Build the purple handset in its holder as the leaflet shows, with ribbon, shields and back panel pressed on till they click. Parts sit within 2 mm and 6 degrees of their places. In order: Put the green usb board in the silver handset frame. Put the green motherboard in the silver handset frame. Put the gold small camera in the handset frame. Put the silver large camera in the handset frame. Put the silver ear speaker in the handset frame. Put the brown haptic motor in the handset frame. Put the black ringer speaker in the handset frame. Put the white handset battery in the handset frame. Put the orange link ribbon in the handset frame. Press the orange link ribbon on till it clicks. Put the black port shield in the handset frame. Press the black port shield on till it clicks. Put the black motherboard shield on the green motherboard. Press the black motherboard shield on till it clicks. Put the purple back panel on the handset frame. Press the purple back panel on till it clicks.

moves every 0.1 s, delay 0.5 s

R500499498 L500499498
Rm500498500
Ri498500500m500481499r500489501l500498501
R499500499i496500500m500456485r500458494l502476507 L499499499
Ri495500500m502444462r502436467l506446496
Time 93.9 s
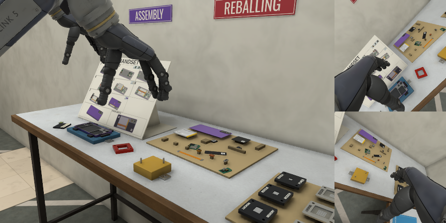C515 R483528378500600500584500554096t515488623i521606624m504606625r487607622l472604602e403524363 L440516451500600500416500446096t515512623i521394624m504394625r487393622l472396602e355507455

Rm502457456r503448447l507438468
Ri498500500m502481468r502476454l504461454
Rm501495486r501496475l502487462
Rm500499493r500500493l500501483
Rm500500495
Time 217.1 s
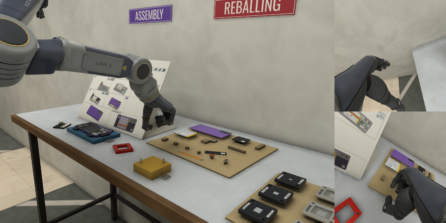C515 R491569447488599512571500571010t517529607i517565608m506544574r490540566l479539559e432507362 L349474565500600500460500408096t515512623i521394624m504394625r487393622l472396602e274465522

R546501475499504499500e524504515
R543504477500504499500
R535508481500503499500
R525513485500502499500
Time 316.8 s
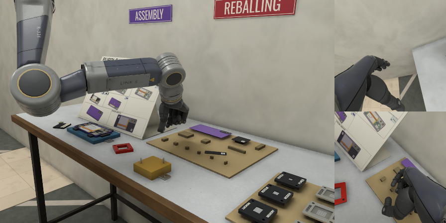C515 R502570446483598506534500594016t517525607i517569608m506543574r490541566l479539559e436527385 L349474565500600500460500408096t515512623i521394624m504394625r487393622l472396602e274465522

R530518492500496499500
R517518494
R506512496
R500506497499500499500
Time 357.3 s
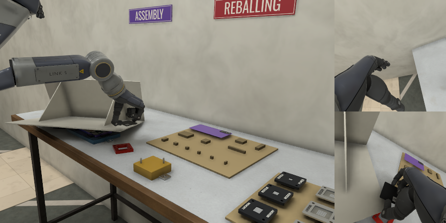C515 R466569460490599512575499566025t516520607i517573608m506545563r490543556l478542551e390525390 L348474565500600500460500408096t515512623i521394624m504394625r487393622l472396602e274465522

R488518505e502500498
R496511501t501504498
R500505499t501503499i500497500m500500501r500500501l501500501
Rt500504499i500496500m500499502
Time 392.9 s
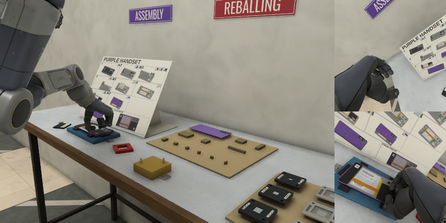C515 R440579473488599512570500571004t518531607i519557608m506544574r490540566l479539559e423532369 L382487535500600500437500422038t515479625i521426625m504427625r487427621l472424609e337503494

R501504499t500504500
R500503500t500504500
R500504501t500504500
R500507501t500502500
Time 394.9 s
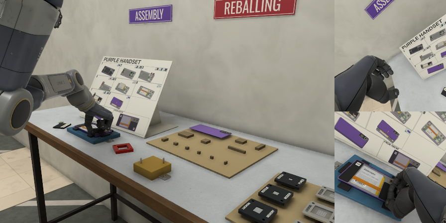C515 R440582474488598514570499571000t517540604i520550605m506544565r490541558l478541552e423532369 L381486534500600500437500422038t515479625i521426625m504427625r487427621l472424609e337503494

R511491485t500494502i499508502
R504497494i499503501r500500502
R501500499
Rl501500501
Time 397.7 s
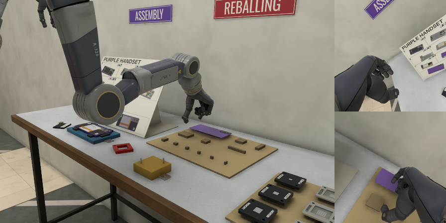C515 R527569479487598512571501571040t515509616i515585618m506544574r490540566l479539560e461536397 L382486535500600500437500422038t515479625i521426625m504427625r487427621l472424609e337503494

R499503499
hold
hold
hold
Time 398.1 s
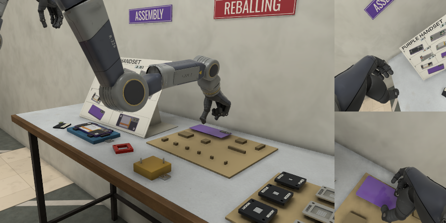C515 R542572485488599512571501570040t515509616i515585618m506544574r490540566l479539560e475531404 L382486535500600500437500422038t515479625i521426625m504427625r487427621l472424609e337503494

hold
hold
R499498499
hold
hold
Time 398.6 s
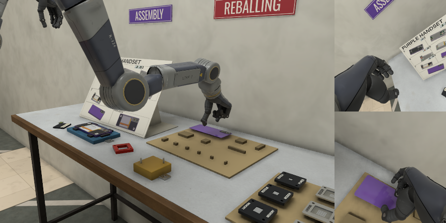C515 R542573485488599512571500570040t515509616i515585618m506544574r490540566l479539560e475531405 L382486535500600500437500422038t515479625i521426625m504427625r487427621l472424609e337503494

hold
R499508500501501500500
R499516500
R499517499
R499513499
R499509499
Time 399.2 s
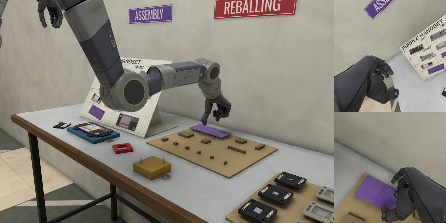C515 R542573485488599512571500570040t515509616i515585618m506544574r490540566l479539560e475531405 L382486535500600500437500422038t515479625i521426625m504427625r487427621l472424609e337503494

R500505499500500500500
hold
hold
Ri500496494
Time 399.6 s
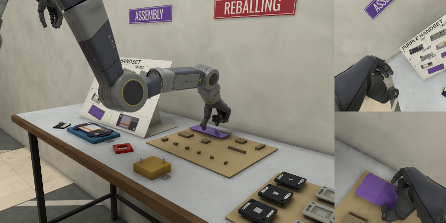C515 R542578485488598513572500569040t515509616i515585618m506544574r490540566l479539560e474531404 L382486535500600500437500422038t515479625i521426625m504427625r487427621l472424609e337503494

Ri500495492
R499501499i500495493
Rt500504500i500497503m500500499r500500499l500500499
Rt500509496i500494502m500500497r500500497l500500497
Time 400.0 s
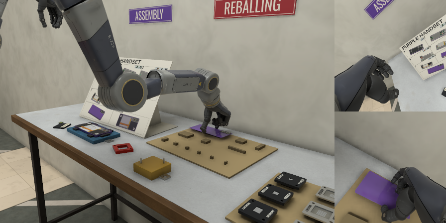C515 R542581485488598513572499569040t515509616i515585617m506544574r490540566l479539560e474531405 L382486535500600500437500422038t515479625i521426625m504427625r487427621l472424609e337503494

R499499499
R499498499m500500497r500500497
R500495500t500506499m500500497r500500497l500500498
R500492499m500500497r500500497l501500498
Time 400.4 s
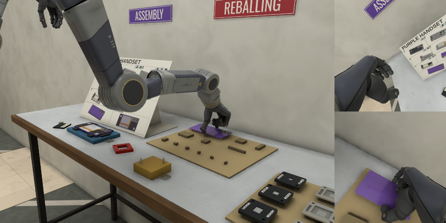C515 R542581485488598513572500569040t515508616i515583611m506544574r490540566l479539560e474531405 L382487535500600500437500422038t515479625i521426625m504427625r487427621l472424609e337503494

R500489499
R500488499m500500497r500501497l500501498
R500488499
R499489499
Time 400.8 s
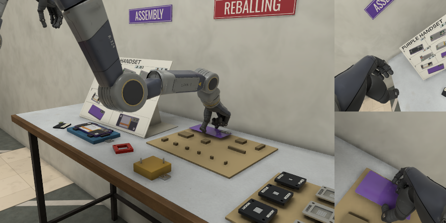C515 R541581485488598513572500569038t516511614i515583614m507544571r490540563l479540557e474531405 L382486535500600500437500422038t515479625i521426625m504427625r487427621l472424609e337503494

R499493500m500501498r500501499l500501498
hold
hold
R500499499r499501499
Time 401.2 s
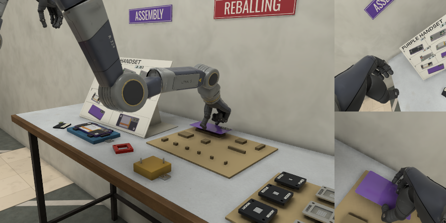C515 R542578485488598513572500569038t515510614i514583613m507544568r490540561l479540555e474531405 L382486535500600500437500422038t515479625i521426625m504427625r487427621l472424609e337503494

hold
hold
Re495500508
Re492500512
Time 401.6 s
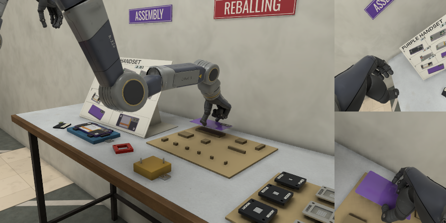C515 R541574485488598513572500569039t515510614i514583613m507545565r490541558l478541552e474531405 L382486535500600500437500422038t515479625i521426625m504427625r487427621l472424609e337503494

Re493500511
Re493500510
R492493493
R482484485
R472485475
R463491469500499501500
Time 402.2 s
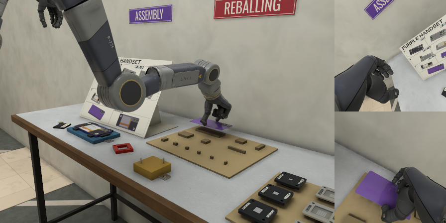C515 R542574485488598513572500569039t515510614i514583613m507545565r490542557l478541552e472531407 L382486535500600500437500422038t515479625i521426625m504427625r487427621l472424609e337503494

R458496465
R458499465
R458500465
R458500465500499501500
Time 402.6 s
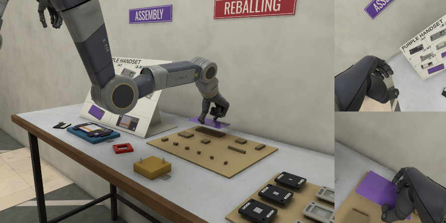C515 R538571482488598513572500569039t515510614i514583613m507545565r490542557l478541552e467533407 L382487535500600500437500422038t515479625i521426625m504427625r487427621l472424609e337503494

R457500465
R456500466500499501500
R453500475
R450500487500499500500
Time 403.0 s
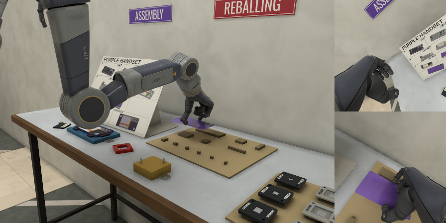C515 R521569468488598513572500570039t515510614i514583613m507545565r490542557l478541552e452538394 L382486535500600500437500422038t515479625i521426625m504427625r487427621l472424609e337503494

R450501504
R452501518500499501500
R453500525
R454499527500499501500
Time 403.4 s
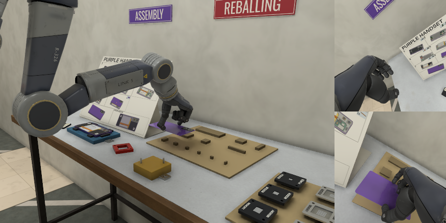C515 R502569453487598513571500570039t515510614i514583613m507545565r490542557l478541552e433537379 L382486535500600500437500422038t515479625i521426625m504427625r487427621l472424609e337503494

R454500528500499501500
R454500528500499501500
R454500527
R454500528500499500500
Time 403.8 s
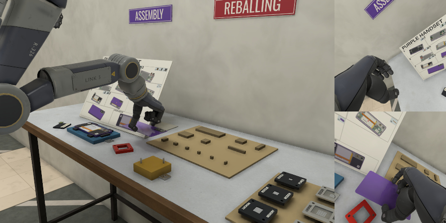C515 R480569454487598513570500571039t515510614i514583613m507545565r490542557l478541552e423531367 L382486535500600500437500422038t515479625i521426625m504427625r487427621l472424609e337503494

R455502528
R457506526501499501500
R465512520
R475518514
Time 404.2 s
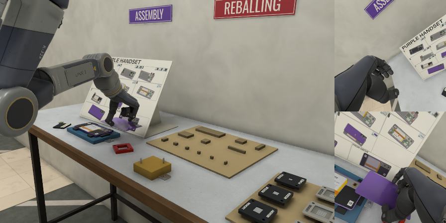C515 R462569465486598512569501572039t515510614i514583613m507545565r490542557l478541552e427532366 L382487535500600500437500422038t515479625i521426625m504427625r487427621l472424609e337503494

R487516507500500501500
R495509502
R499504499
hold
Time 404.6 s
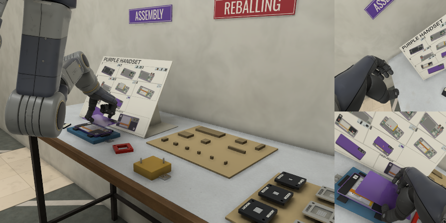C515 R440570479486598512568501573039t515510614i514583613m507545565r490542557l478541552e439537376 L382487535500600500437500422038t515479625i521426625m504427625r487427621l472424609e337503494

hold
hold
hold
R501499499
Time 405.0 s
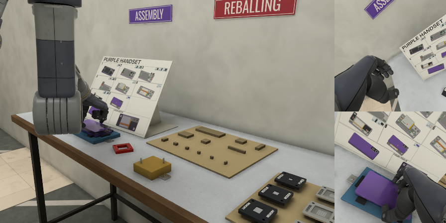C515 R433577483485598512568501573039t515510614i514583613m507545565r490542557l478541552e445538382 L382487535500600500437500422038t515479625i521426625m504427625r487427621l472424609e337503494

R502500499
hold
hold
R500501498
R499503498
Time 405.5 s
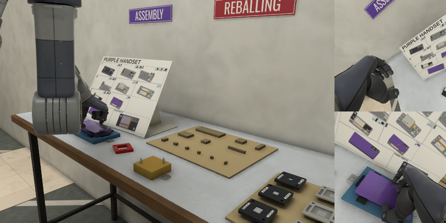C515 R433577483485598512568501573039t515510614i514583613m507545565r490542557l478541552e445538381 L382487535500600500437500422038t515479625i521426625m504427625r487427621l472424609e337503494

R499504498
R500503499
hold
R500500499
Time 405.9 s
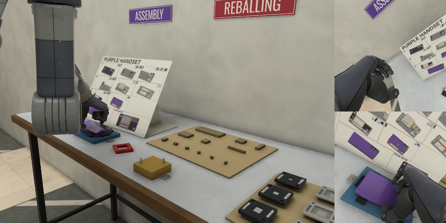C515 R433577483485598512568501573038t515510614i515583613m507545565r490542557l478541552e445538381 L382487535500600500437500422038t515479625i521426625m504427625r487427621l472424609e337503494

hold
hold
hold
Rt500505501i501495501l500500501
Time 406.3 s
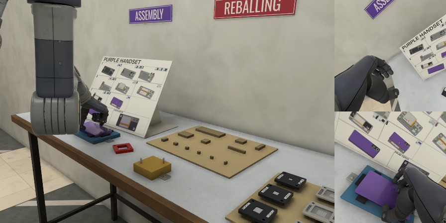C515 R433579483485598512568501573038t515511614i514583613m507545565r490542557l478541552e444538381 L382487535500600500437500422038t515479625i521426625m504427625r487427621l472424609e337503494

Rt502500506i500501507m500499504r500499504
Rt500493510i501507511m500498508l501498505
Rt499490509i501508510r500499507l500499504
R500505498499500500500t499489505i501515506m500500506
R500507499t502494501i501516502r500500504l500500502
Rt502497500i501518500
Rt500499500i501519499r500500501
Ri502519498l500500501
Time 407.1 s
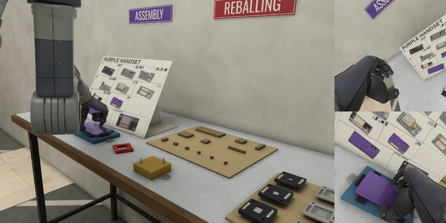C515 R433578483485598513568501573037t515511617i514582617m507544567r490541559l478541553e444538381 L382486535500600500437500422038t515479625i521426625m504427625r487427621l472424609e337503494

Ri501507498
Rt500502500i500499500l501499502
Rt500508501i499495501m500500498r500500499l501499500
Rt500509501i499494501m500500497r500500497l501500498
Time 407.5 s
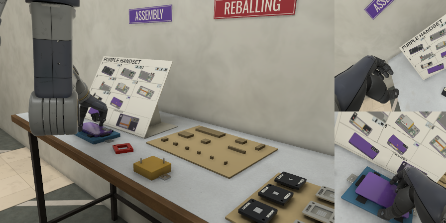C515 R433577482486598514568499573049t517500624i515584626m507543574r490541566l478540558e444538381 L382486535500600500437500422038t515479625i521426625m504427625r487427621l472424609e337503494

Ri499495501m500500497
Rm500500497r500500497l501500497
Rm500500497r500500497l501500498
R500499499m500500497l500500498
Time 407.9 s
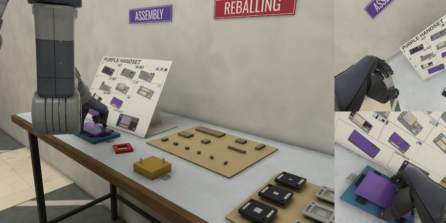C515 R433579483486598512568501573058t515498624i516599626m507544574r490541566l478540559e444538381 L382487536500600500437500422038t515479625i521426625m504427625r487427621l472424609e337503494

R500497499t500503500m500500497r500500497l500500498
R500495499i500500499m500500497l500501498
R500494499m500500497r500501497
R500495499500500499500t500502500l500501499
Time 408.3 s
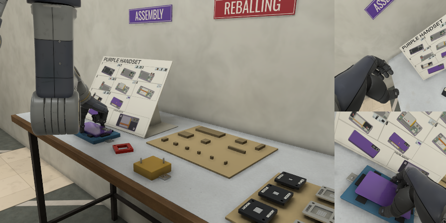C515 R433579483485598512568501573048t515505625i515592627m507544571r490540563l479540557e444538381 L382486535500600500437500422038t515479625i521426625m504427625r487427621l472424609e337503494

R499497500500500498500t500503500m500501498l500501499
R499498500r500501499
hold
Rr500501499
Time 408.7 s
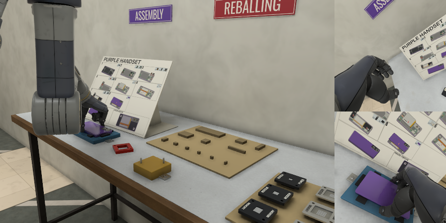C515 R433578483485598512568501573046t515506625i515591628m507544568r490540560l479540554e445538381 L382487535500600500437500422038t515479625i521426625m504427625r487427621l472424609e337503494

hold
hold
R500502499
R500503498
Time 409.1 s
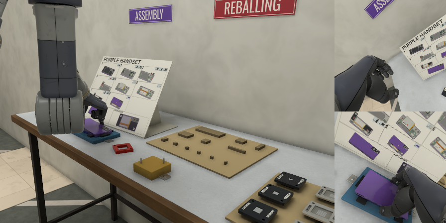C515 R433576483487598512568500573046t515506625i515590628m507545565r490541558l478541552e446538383 L382486535500600500437500422038t515479625i521426625m504427625r487427621l472424609e337503494

R501504498
R501503498
hold
R500500499
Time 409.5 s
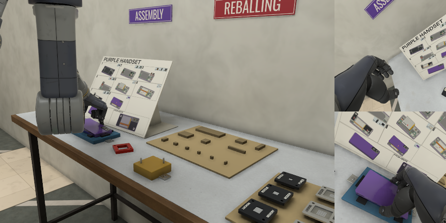C515 R433576483487598512568500573046t515506625i515590628m507545564r490542557l478541552e446538383 L382486535500600500437500422038t515479625i521426625m504427625r487427621l472424609e337503494

hold
hold
Rt500502500
Rt500501500i500501500
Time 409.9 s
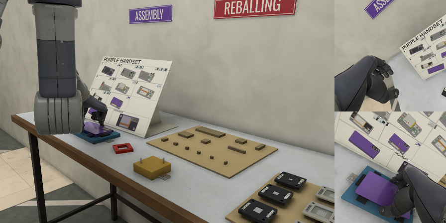C515 R433578483487598512568500573046t515507625i515590628m507545564r490542557l478541552e445538382 L382486535500600500437500422038t515479625i521426625m504427625r487427621l472424609e337503494

Rt500499500
Rt500498500i500502499
Rt500496500i500503499
Rt500495500
Rt500488500i500511498m500499504r500499504l500498502
Rt500488499i500516496m500500506l500498503
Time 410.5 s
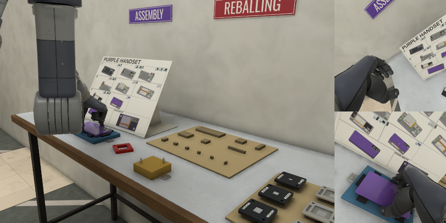C515 R433578483487598512568500573046t515506625i515590628m507545564r490542557l478541552e445538382 L382486535500600500437500422038t515479625i521426625m504427625r487427621l472424609e337503494

Ri500516496m500500506l500499502
Ri500508497m500500506r500500502l500500502
Ri500501500r500500502
Rt500499500i500499501l501500502
Rm500500501r500500502
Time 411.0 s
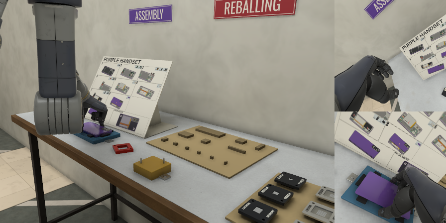C515 R433578483487598512568500573050t515502625i515590628m507545564r490542557l478541552e445538382 L382487535500600500437500422038t515479625i521426625m504427625r487427621l472424609e337503494

Rr500500502l500500502
Rr500500502l500500502
Rr500500502
R500496499
